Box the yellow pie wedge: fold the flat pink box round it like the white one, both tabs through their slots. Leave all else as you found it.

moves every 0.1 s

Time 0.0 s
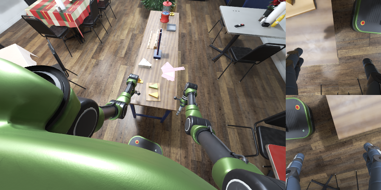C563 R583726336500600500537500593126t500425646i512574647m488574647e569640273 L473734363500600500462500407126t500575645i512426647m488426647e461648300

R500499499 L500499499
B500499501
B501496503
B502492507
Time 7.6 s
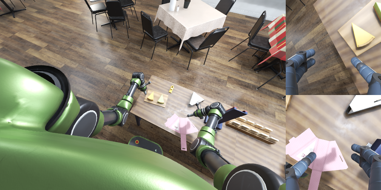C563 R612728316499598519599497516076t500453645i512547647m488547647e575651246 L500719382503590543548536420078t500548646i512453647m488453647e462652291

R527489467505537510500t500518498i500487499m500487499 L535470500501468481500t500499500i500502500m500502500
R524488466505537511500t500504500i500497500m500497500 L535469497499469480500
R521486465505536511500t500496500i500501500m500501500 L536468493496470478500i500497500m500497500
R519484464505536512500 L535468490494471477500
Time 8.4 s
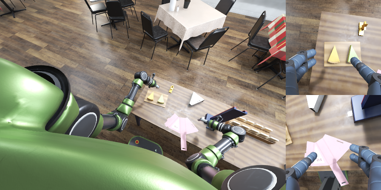C563 R625718296492594533578526443071t500455645i512544646m488544646e568655229 L520702378516591538591501459075t500547646i512454647m488454647e461654285

R509469467507534517500
R507466467508533518500
R505463468509532518500
R503461469510531518500
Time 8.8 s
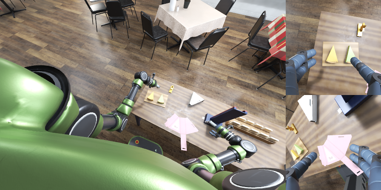C563 R627707286489589545547544423071t500455645i512544646m488544646e561656224 L521702378517591538592500460075t500547646i512454647m488454647e461654284

R501462472510528517500
R500465477509524515500
R500475485506516510500
hold
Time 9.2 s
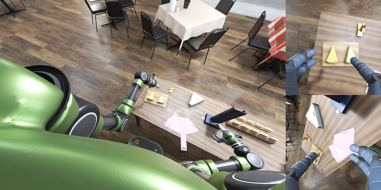C563 R628697279488582555519557420071t500455645i512544646m488544646e553657222 L521702378517591538592500460075t500547646i512454647m488454647e462654285

hold
hold
hold
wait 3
R498499498 L499499499
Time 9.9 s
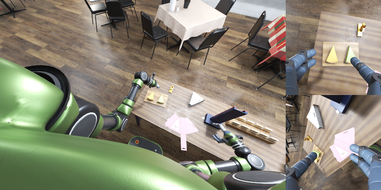C563 R628696279488582556518557420071t500455645i512544646m488544646e553657222 L521702378517591538592500460075t500547646i512454647m488454647e461654284

L498499499
hold
hold
L499499499
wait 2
R499501499 L499501499
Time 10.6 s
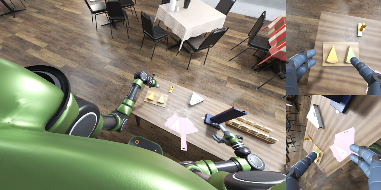C563 R628696279488582556518557420071t500455645i512544646m488544646e552657222 L521701378517591538592500460075t500547646i512454647m488454647e461654284

R499506499e500506500 L499505499e500506500
R499513499e500514500 L499513499e500514500
R499521499e500522500 L499521499e500522500
R499529499e501527500 L499529499e500526500
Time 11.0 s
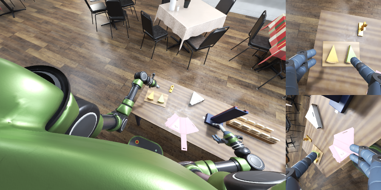C563 R628697279488582556518557420071t500455645i512544646m488544646e552657222 L521702378517591538592500460075t500547646i512454647m488454647e461655284

R499532499e501528500 L500532500e500528500
R500533499e501529500 L500533500e500528500
R500531499e501529500 L500531499e500529500
R499529499e501529500 L499529499e500529500
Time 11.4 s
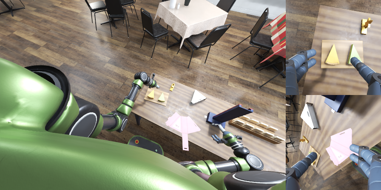C563 R628698279488582556518557420071t500455645i512544646m488544646e552658222 L521703378517591538592500460075t500547646i512454647m488454647e461655284

R499528499e500529500 L499528499e500529500
R499527500e500529500 L499527499e500529500
R499528500e500529500 L499528499e500529500
R499528500e500529500 L499528499e500529500
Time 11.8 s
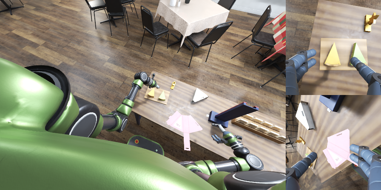C563 R628698279488582556518557420071t500455645i512544646m488544646e552658222 L521703378517591538592500460075t500547646i512454647m488454647e461655284

R499528499e500529500 L499528499e500529500
R499528499e500529500 L499528500e500529501
R499526499e500529500 L499526500e500529501
R499522499e500529500 L499522500e500529501
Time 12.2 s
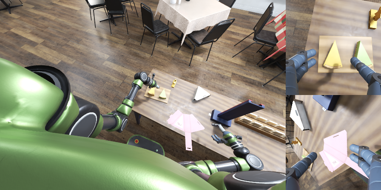C563 R628698279488582556518557420071t500455645i512544646m488544646e552657222 L521703378517591538592500460075t500547646i512454647m488454647e461654284

R500515499e500522500 L500515499e500522500
hold
hold
hold
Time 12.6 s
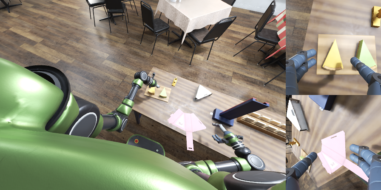C563 R628696279488582556518557420071t500455645i512544646m488544646e552656222 L521701378517591538592500460075t500547646i512454647m488454647e461654284

hold
R499500500 L499512498t500498500i500502500m500502500
R499500500 L500523496t500495500i500504500m500504500
L500532495t500498500i500502500m500502500
L501532494501501500500t500501500i500499500m500499500
